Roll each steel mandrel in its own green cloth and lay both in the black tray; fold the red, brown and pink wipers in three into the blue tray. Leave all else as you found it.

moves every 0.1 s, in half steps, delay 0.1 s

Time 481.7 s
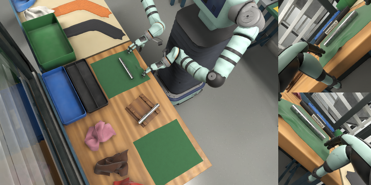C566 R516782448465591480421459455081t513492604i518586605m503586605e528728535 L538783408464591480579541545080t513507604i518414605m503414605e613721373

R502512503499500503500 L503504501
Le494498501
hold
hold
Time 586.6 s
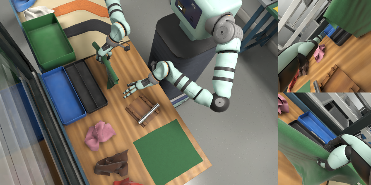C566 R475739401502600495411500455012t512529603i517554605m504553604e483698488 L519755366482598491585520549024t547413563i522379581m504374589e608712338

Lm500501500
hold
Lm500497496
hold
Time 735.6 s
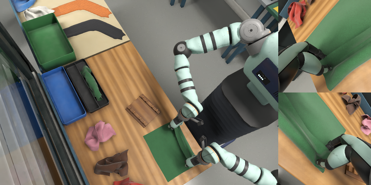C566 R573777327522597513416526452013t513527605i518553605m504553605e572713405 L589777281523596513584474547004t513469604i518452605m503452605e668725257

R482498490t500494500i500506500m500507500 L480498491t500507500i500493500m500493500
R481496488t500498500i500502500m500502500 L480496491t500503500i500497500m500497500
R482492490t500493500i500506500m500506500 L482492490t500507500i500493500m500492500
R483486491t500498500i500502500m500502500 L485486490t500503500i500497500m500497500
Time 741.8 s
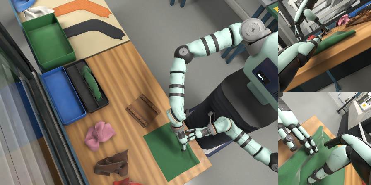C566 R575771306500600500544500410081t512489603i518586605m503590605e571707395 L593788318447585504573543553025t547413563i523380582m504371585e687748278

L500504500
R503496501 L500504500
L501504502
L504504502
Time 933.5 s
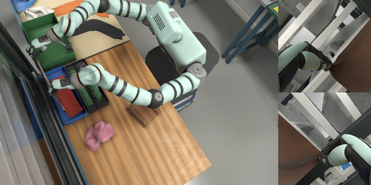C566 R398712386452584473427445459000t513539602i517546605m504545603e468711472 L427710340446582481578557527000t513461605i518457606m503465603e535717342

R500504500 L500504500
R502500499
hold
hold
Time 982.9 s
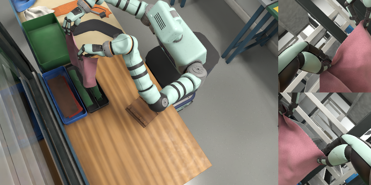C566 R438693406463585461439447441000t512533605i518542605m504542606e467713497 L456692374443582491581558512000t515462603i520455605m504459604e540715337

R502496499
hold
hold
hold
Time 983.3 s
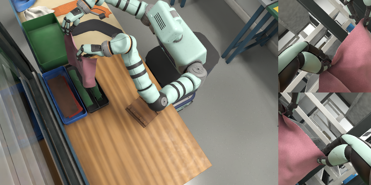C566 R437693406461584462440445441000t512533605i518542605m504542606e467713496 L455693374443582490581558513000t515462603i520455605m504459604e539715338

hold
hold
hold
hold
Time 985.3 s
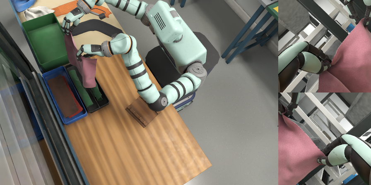C566 R437693406461584462440445441000t512533605i518542605m504542606e467713496 L455693374443582490581558513000t515462603i520455605m504459604e539715338

Lt500491497i497508497m500501500
Lt499494498i498506497
Lt500497499i499505498m500499500
Lt500498499
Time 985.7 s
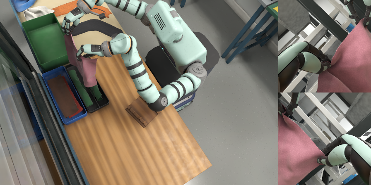C566 R437693406461584462440445441000t512533605i518542605m504542606e467713496 L455693374443582490581558513000t514462603i518454606m504459604e539715338

L505496497500498500500t500499500i499505499
L506496494t499500500i499504499m500500501
L506498494m500499501
L506498494500498500500
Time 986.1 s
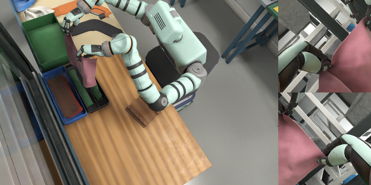C566 R437693406461584462440445441000t512533605i518542605m504542606e467713496 L455693373443582490581558514000t513463603i518454606m504458604e540715338

L509496495
L509496495500498500500
L506498494t499500500
L506498494500498500500
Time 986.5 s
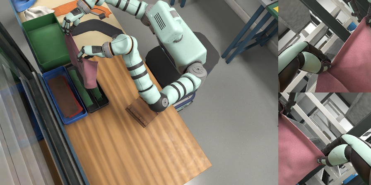C566 R437693406461584462440445441000t513533605i518542605m504542605e467713496 L456693372443582489580558515000t514463603i518453606m504459604e540715337

L508496493
L508496493500498500500i500504499
L508496493t499499500
L508496493500498500500
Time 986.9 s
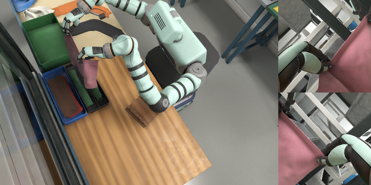C566 R437693406461584462440445441000t513533605i518542605m504542605e467713496 L457693371444582489580557516000t514465604i518453606m504457605e541715336

L508496493
L508496493500498500500
L507498491500496500500
L507498491m500502499
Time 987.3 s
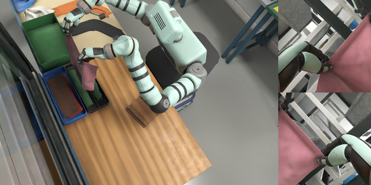C566 R437693406461584462440445441000t513533605i518542605m504542605e467713496 L458693370444582488580557517000t514466605i518453606m504456605e542715335

L508496493
L508496493500498500500
L508496493
L508496493500498500500m500501500
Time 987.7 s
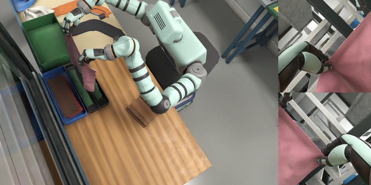C566 R437693406461584462440445441000t513533605i518542605m504542605e467713496 L458693368444582487580557518000t514466605i518454606m504457605e542715335

hold
hold
Lt499496499
hold
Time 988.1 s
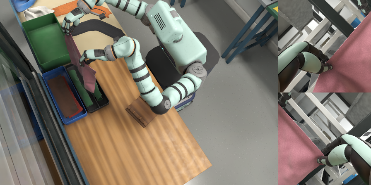C566 R437693406461584462440445441000t513533605i518542605m504542605e467713496 L459693367444582487580557519000t514466605i518454606m504457605e543715334

hold
hold
hold
hold
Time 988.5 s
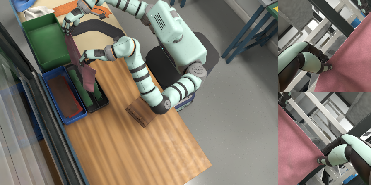C566 R437693406461584462440445441000t513533605i518542605m504542605e467713496 L459693367444582487580557519000t514466605i518454606m504457605e543715334

hold
hold
hold
hold
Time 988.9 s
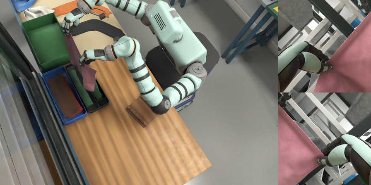C566 R437693406461584462440445441000t513533605i518542605m504542605e467713496 L459693367444582487580557519000t514466605i518454606m504457605e543715334

hold
hold
hold
hold
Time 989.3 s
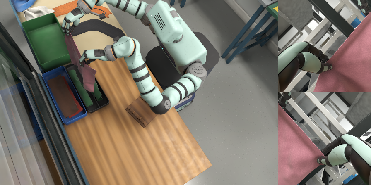C566 R437693406461584462440445441000t513533605i518542605m504542605e467713496 L459693367444582487580557519000t514466605i518454606m504457605e543715334

L507496496
L508496493498498501500
L507498491
L507498491500498500500
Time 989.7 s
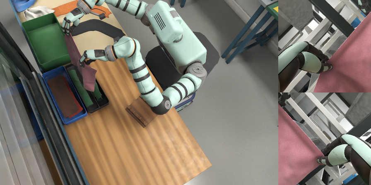C566 R437693406461584462440445441000t513533605i518542605m504542605e467713496 L459693367444582486579558519000t515466605i518453606m504457605e543715334

L509496492500496500500
L509496492i499505498
L507496491m500502499
L507496491500498500500
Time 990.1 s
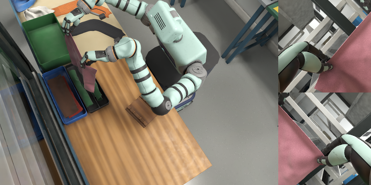C566 R437693406461584462440445441000t513533605i518542605m504542605e467713496 L460693365444582485579558520000t516466605i518453606m504456606e544715333

L508498493
L508498493500498500500
L508496490
L508496490500498500500
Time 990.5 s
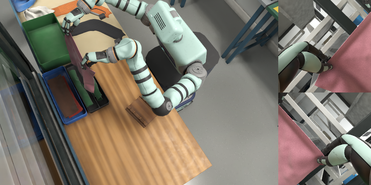C566 R437693406461584462440445441000t513533605i518542605m504542605e467713496 L461693364444582485579558521000t515466605i518454606m504458605e544715333

L507496491500496500500
L506498494
hold
hold
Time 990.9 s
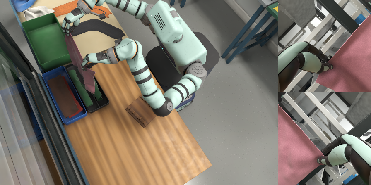C566 R437693406461584462440445441000t513533605i518542605m504542605e467713496 L461693363445582484578558523000t516466605i518453606m503458605e545715332

L505496497
hold
hold
hold
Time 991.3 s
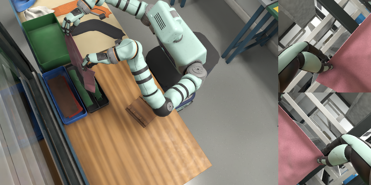C566 R437693406461584462440445441000t513533605i518542605m504542605e467713496 L462693363445582484578558523000t516466605i518453606m503457605e545715332

hold
hold
hold
hold
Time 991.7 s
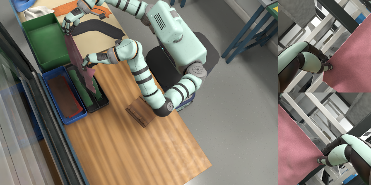C566 R437693406461584462440445441000t513533605i518542605m504542605e467713496 L462693362445582484578558523000t515466605i518454606m503458605e545715332

hold
hold
hold
hold
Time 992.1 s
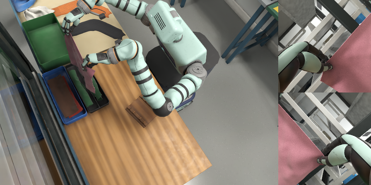C566 R437693406461584462440445441000t513533605i518542605m504542605e467713496 L462693362445582484578558523000t515466605i518454606m503458605e545715332

hold
hold
hold
L505498497
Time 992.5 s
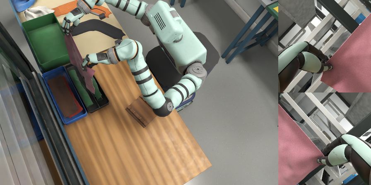C566 R437693406461584462440445441000t513533605i518542605m504542605e467713496 L462693362445582484578558523000t515466605i518454606m503458605e545715332

L506498494500498500500
L508496493
L508496493500498500500
L508496493500496500500
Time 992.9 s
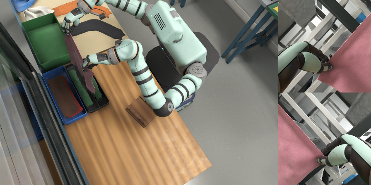C566 R437693406461584462440445441000t513533605i518542605m504542605e467713496 L462693362445582483578558524000t515466605i518454606m504458605e546715331

L507498491
L507496491
L508496490500498500500
L508496490500496500500
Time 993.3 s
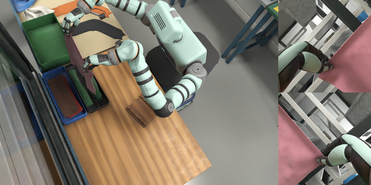C566 R437693406461584462440445441000t513533605i518542605m504542605e467713496 L463693360445582483578558525000t516466605i518454606m504458605e546715331

L509498492
L509498495500498500500
L506496494
L504496495500498500500
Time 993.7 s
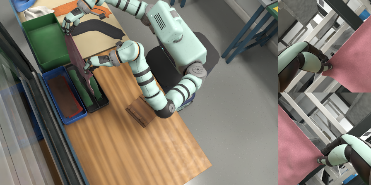C566 R437693406461584462440445441000t513533605i518542605m504542605e467713496 L464693359446582482577557526000t515466605i517454606m504458605e547715330

hold
hold
hold
Lt498491497i500507498m500502499
